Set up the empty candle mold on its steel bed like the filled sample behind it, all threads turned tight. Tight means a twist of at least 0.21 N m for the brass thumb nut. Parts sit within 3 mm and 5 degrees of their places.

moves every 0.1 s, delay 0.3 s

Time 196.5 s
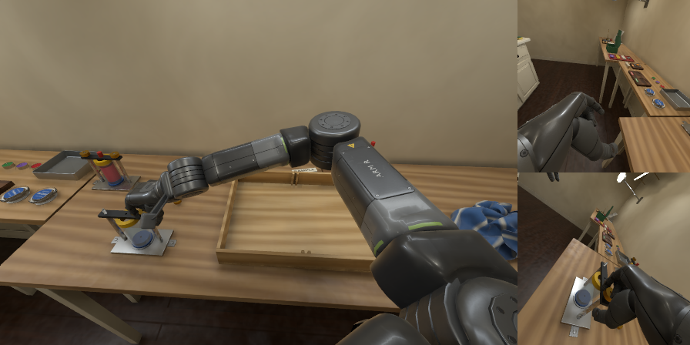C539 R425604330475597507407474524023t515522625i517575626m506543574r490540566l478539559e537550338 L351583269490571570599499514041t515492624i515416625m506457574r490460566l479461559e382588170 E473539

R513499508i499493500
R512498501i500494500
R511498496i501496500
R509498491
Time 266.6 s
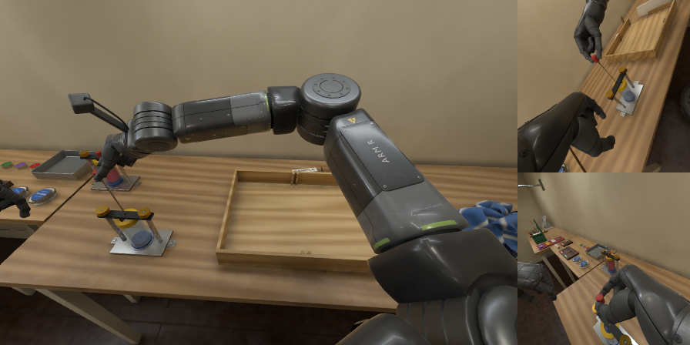C540 R408571335436570468455500589004t515533624i516559625m507545563r490543556l478541551e529533333 L368583311500600501437501422022t515479624i515427625m506457574r490460566l478460559e368558223 E473539

R501505499
R501506499
R502505499
R502504499
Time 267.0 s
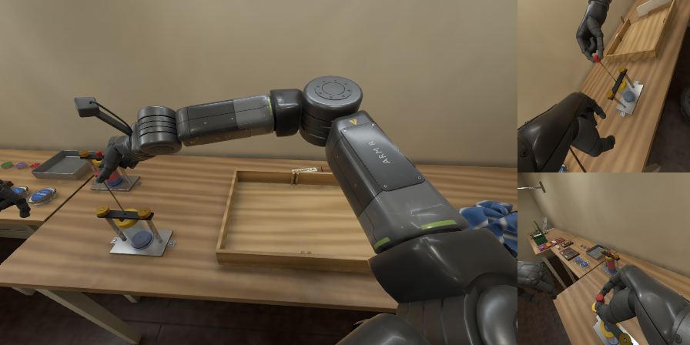C540 R408572335435569468455499589004t515533624i516559625m507545563r490543556l478541551e530534333 L368583311500600501437501422022t515479624i515427625m506457574r490460566l478460559e368558223 E473539

hold
R502500500
hold
hold
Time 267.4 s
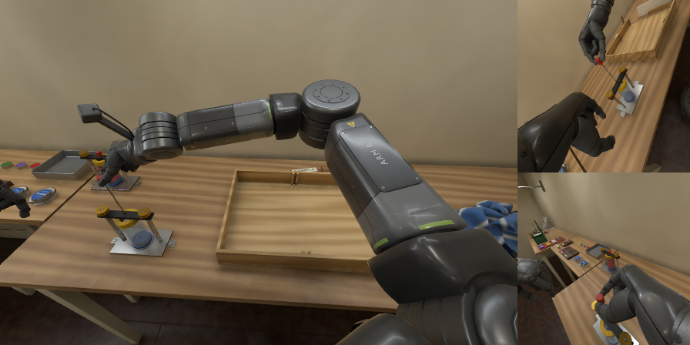C540 R408575335435569468455499589004t515533624i516559625m507545563r490543556l478541551e530535334 L368583311500600501437501422022t515479624i515427625m506457574r490460566l478460559e368558223 E473539

hold
R501509499
R501521499
R501534499
R502539500
R502541500
